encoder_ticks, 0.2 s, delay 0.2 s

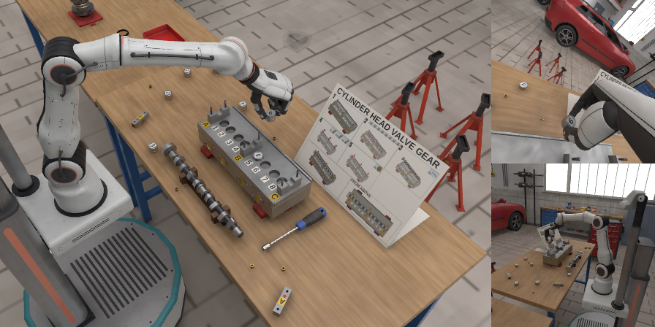R joints 30 10 91 -8 49 -20, 634 -288 185, 0 0 -100, 91 -42 0, 13, tips 21 42 176, 22 90 177, 10 64 89, -14 61 80, -31 59 72. Torso joints 377. Base. Camera -123 -1040 1178, 43 49 -76, 75 -66 0
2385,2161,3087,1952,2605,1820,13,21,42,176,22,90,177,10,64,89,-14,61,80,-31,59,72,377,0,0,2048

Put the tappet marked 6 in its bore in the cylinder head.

2539,2160,3074,2145,2709,1396,0,23,65,169,25,68,171,10,63,89,-15,61,79,-30,59,73,377,0,0,2048
